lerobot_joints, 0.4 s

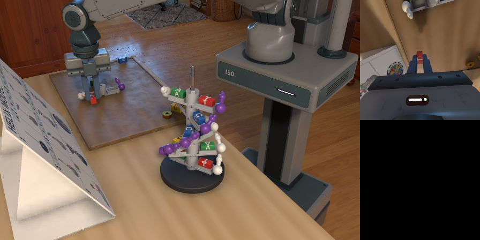R joints -14 63 -66 90 61 68 54, 573 -241 82, 0 -1 -100, -88 48 0, 14. Torso joints 490. Camera 1116 574 598, -63 -57 -54, -67 75 -1
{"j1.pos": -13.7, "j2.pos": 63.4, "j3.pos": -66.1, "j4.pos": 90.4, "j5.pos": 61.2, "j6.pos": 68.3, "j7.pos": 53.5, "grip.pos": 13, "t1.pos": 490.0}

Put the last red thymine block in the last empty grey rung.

{"j1.pos": -9.6, "j2.pos": 67.3, "j3.pos": -72.2, "j4.pos": 90.7, "j5.pos": 66.2, "j6.pos": 73.4, "j7.pos": 91.3, "grip.pos": 0, "t1.pos": 490.8}
